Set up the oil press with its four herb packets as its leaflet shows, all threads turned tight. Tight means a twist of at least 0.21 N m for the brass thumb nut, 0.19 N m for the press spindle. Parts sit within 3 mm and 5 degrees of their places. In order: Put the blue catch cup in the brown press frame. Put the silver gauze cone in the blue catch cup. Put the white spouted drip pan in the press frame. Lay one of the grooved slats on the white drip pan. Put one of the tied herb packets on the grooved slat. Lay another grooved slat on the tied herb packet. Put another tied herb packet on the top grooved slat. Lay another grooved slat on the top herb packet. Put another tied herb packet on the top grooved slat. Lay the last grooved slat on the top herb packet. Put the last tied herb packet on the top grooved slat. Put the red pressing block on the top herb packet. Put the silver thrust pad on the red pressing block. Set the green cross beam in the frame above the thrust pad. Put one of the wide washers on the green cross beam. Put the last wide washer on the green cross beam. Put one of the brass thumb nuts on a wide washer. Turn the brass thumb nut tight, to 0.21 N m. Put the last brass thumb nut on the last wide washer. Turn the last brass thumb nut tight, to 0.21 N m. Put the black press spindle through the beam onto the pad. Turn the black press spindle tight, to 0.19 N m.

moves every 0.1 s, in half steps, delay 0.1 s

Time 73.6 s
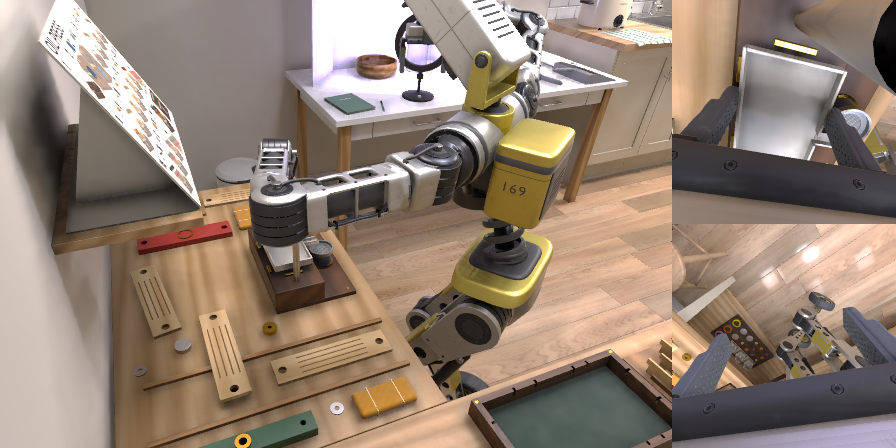C533 R566601606500600500600500503110e634570600 L472661479500600502593500537085e481597407

L500502500504500502500
L500504500
L500506500502500500500
L500508500
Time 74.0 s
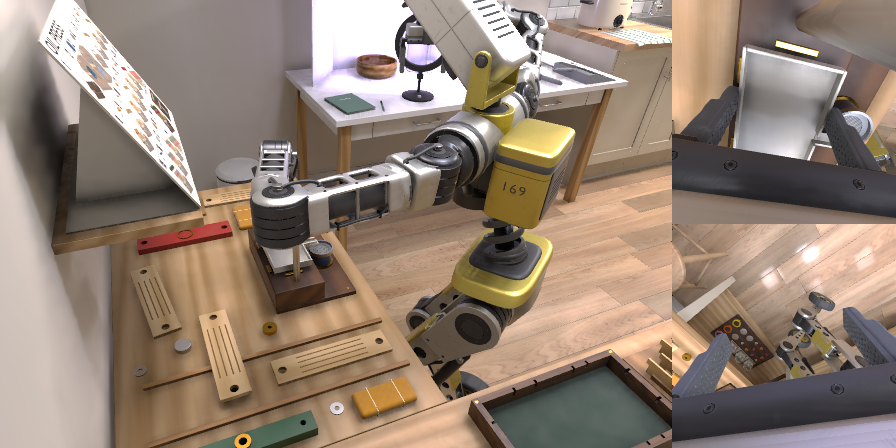C533 R566601606500600500600500503110e634570600 L472661479499600504593500537085e482597406

L502510500
L502510500
L500506500
L500502500
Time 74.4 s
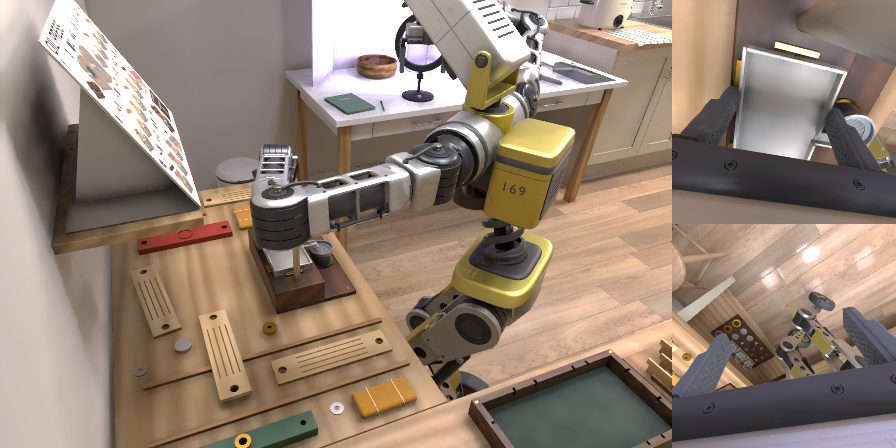C533 R566601606500600500600500503110e634570600 L472664479499600504593500537085e482598406

hold
hold
L500500500500500500511
hold
hold
